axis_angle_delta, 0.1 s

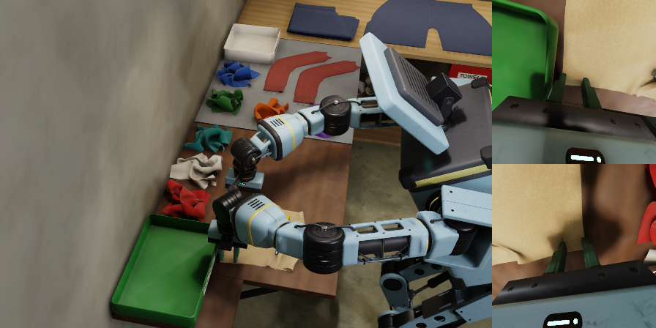R 637 14 13, 0 0 -100, 100 0 0, 30. L 636 235 13, 0 0 -100, -100 0 0, 30. Base. Camera 399 1349 1387, 13 -74 -67, -98 -20 3

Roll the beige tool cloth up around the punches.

right position: 0.1 0.0 -0.5; rotation: -0.59 0.74 -0.34 0.1; gripper: 2.8
left position: 0.0 0.0 -0.5; rotation: 0.32 0.95 -0.04 0.5; gripper: 2.9
base: 0.0 0.0 0.0
